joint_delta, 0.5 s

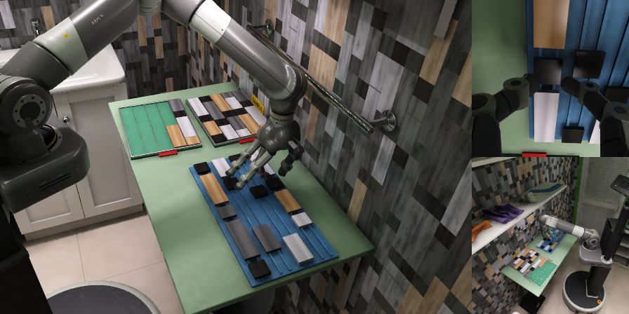R joints -8 64 -57 92 41 70 114, 577 -296 64, 0 1 -100, -93 38 0, 25, tips 0 -25 176, 30 124 157, 0 23 178, -30 124 157. Torso joints 825. Base. Camera -162 -827 818, 58 53 -62, 70 -72 3

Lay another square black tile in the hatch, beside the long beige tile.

R502509505499512490501499t500500500i500500500m500501500r500500500 B500500500
